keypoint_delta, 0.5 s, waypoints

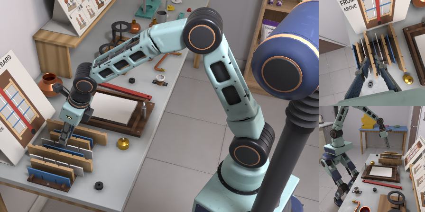R -257 898 836, -32 94 9, 29 1 96, 23. Base. Camera 1807, 4 67 74, 100 -6 0

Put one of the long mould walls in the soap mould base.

R482514492500501503500500503
